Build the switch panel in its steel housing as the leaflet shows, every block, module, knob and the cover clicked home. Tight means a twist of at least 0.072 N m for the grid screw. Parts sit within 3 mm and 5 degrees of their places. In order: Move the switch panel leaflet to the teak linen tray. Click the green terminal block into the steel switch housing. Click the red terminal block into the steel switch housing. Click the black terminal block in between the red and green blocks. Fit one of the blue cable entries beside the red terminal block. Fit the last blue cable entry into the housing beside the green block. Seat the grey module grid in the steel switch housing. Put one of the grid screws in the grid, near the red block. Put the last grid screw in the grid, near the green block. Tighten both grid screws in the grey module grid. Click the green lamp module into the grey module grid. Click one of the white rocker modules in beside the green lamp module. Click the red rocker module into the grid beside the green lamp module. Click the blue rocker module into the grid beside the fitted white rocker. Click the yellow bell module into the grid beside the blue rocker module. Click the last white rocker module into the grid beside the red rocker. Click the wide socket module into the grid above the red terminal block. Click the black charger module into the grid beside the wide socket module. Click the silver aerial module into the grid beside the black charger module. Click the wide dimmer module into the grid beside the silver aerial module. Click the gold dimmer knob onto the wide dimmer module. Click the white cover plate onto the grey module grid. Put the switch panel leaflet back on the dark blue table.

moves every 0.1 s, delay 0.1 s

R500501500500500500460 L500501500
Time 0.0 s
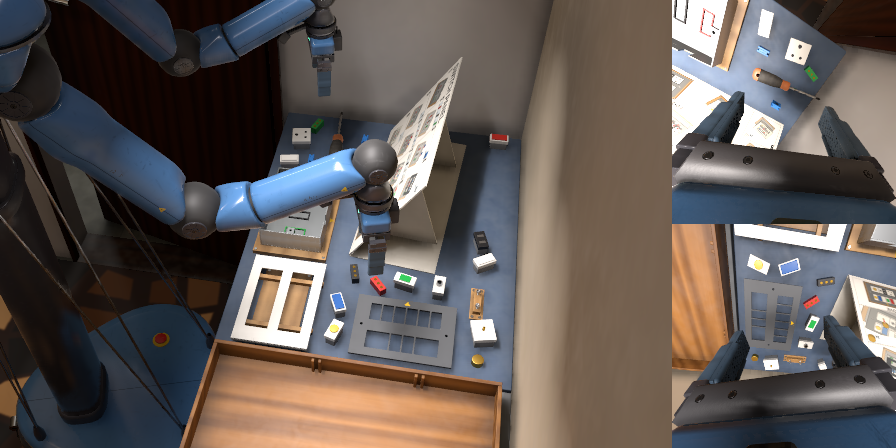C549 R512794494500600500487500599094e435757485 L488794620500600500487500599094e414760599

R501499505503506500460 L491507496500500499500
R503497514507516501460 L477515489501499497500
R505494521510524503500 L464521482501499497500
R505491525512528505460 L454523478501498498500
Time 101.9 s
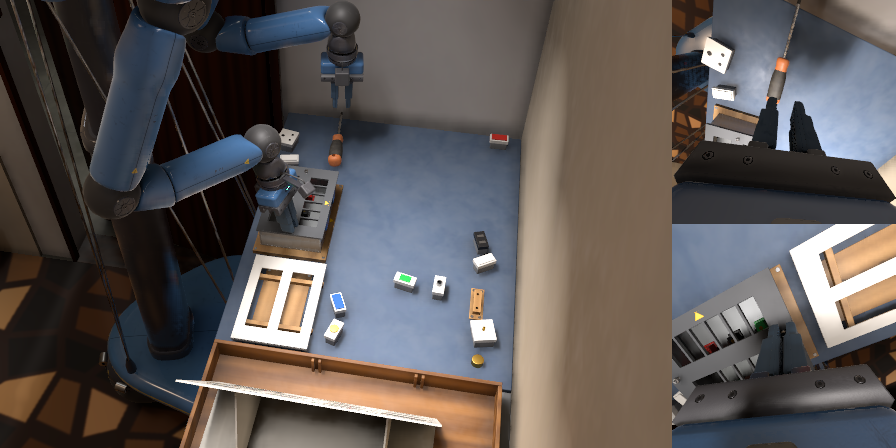C549 R471829540520598491457501410013e397757497 L500810618500600500600500499019e423769632

hold
hold
hold
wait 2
R500495500501501502500 L498503496500489500497
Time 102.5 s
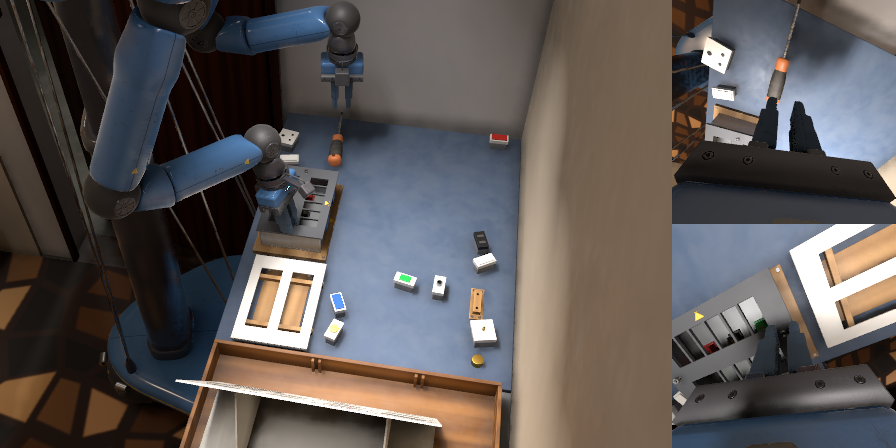C549 R471829539520598491457501410015e397757497 L500810618500600500600500499019e423769632

R500489500503502505503 L495504492500477500500
R500489501505504510500 L494504490500470500500
R500493501507506514500 L493504489500466500500
R501501501505505511500 L493504488500464500500
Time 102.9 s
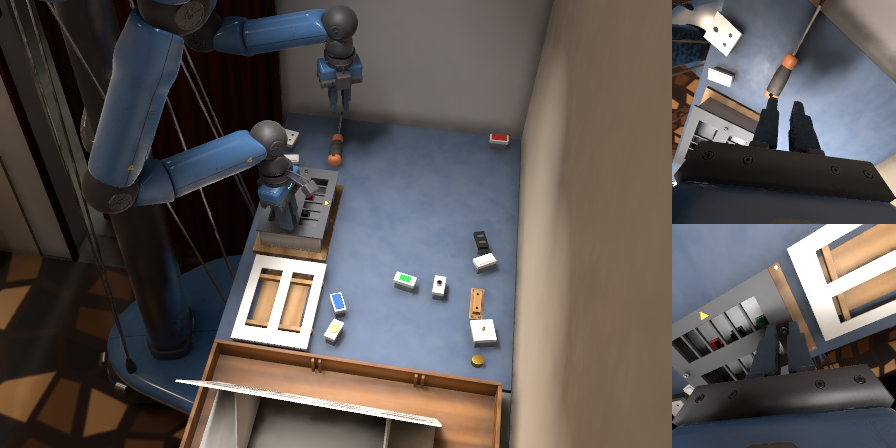C549 R471826540511599495454501411015e396758503 L498810615500600500596500528016e422769633

R500507501502502506500 L494505488500463500500
R500506500 L494505488500463500500
L493504488500464500500
L493504488500464500500
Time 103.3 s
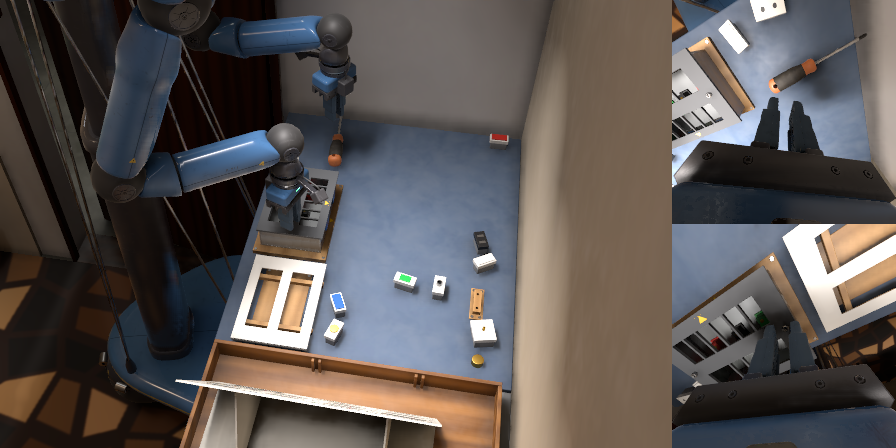C549 R471826540500600500450500414018e397760510 L495812610500600500566500575016e420769633

L493504488499464500500
L493504488499464500500
L493504488500463500500
L493505488500463500500
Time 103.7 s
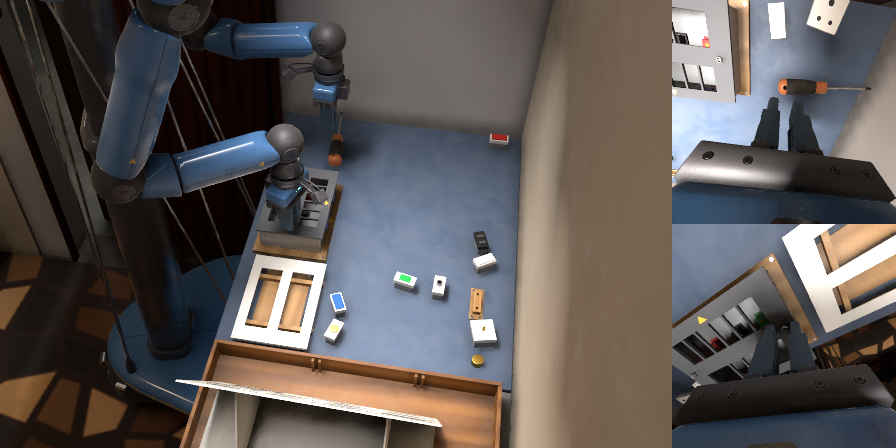C549 R471826540500600500450500414018e397760510 L492813604500600500517500599016e419769634

L493505488500464500500
L493504488500464500500
L493504488500463500500
L493505488500463500500
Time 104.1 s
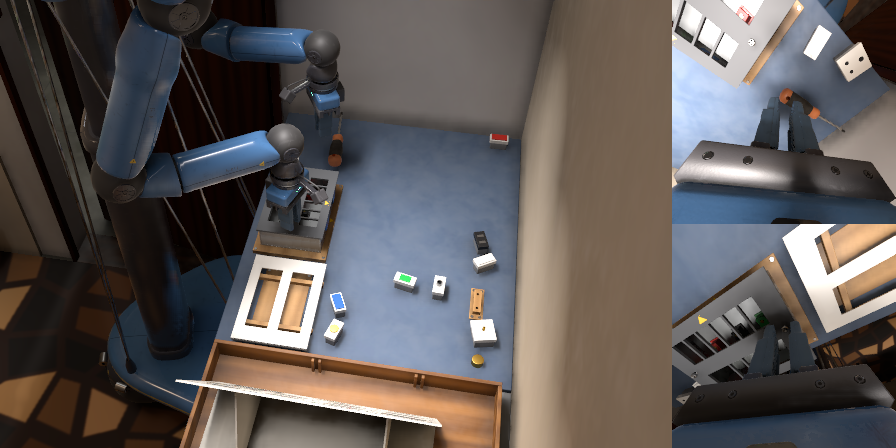C549 R471826540500600500450500414018e397760510 L489815599500600500462500592016e418769635

L493505488499464500500
L493505488499464500500
L493505488500463500500
L493505488500463500500
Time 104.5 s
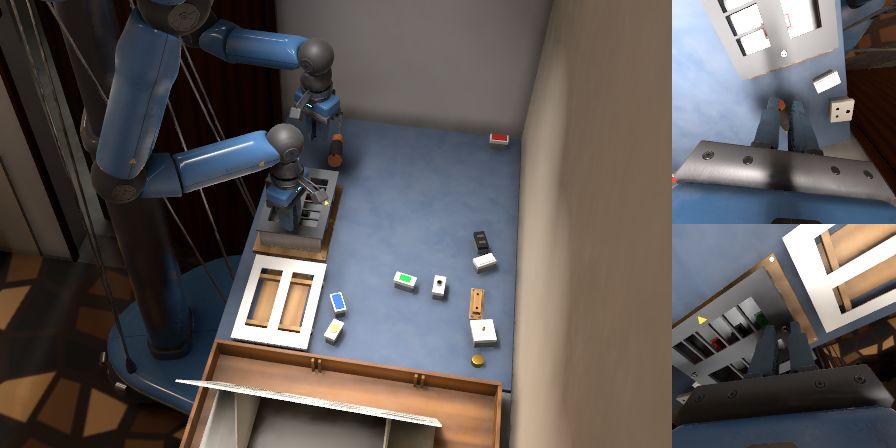C549 R471826540500600500450500414018e397760510 L486816594500600500419500558016e418769636

L494506488500464500500
L494506488500464500500
L493506488500464500500
L493507489500464500500
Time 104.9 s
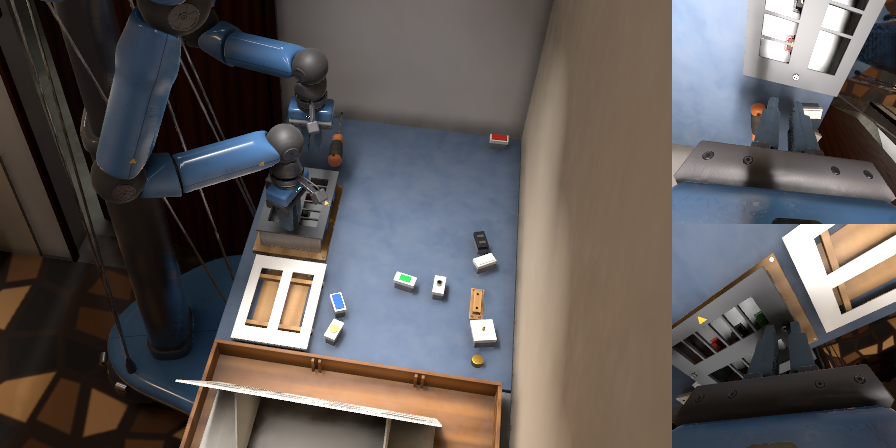C549 R471826540500600500450500414018e397760510 L483818588500600500400500506016e419769636

L494508489500465500500
L494509490500468499500
L495510491499474499500
L497513495499484500500
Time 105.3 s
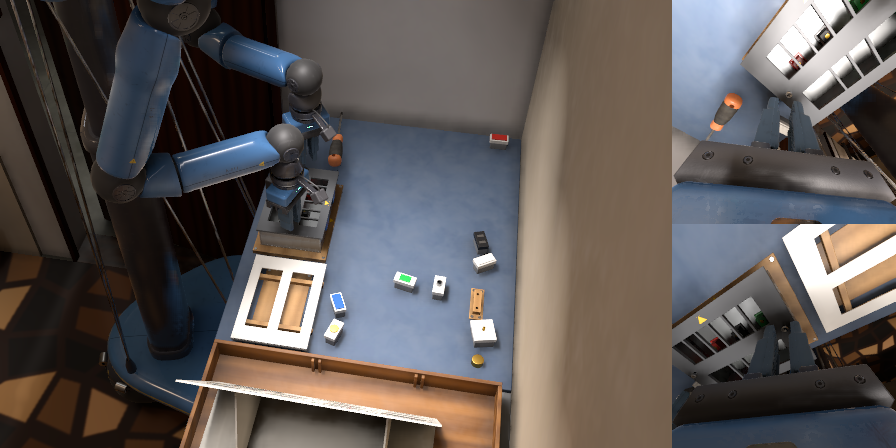C549 R471826540500600500450500414018e397760510 L480822584500600501411501455016e420769636

L499514498500493500500
L500509499500497500500
L500504500
hold
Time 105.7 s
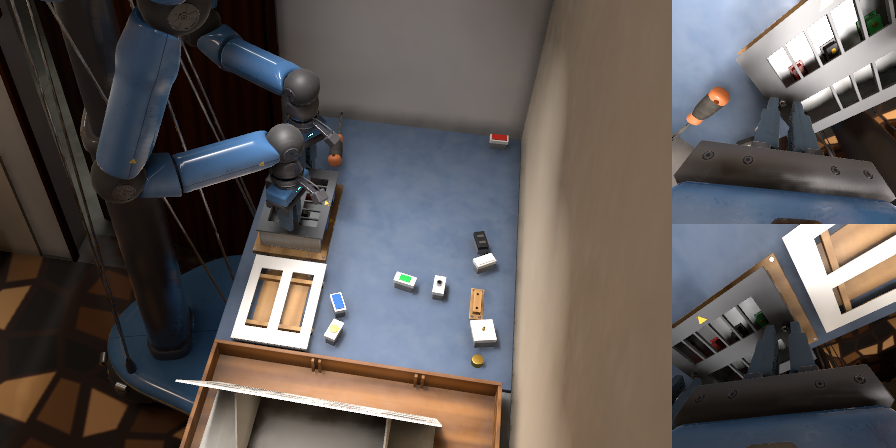C549 R471826540500600500450500414018e397760510 L479826582500600500419500441016e420769637

hold
hold
R500505500 L500505500
R499509499 L501509499
R500509499 L501509499
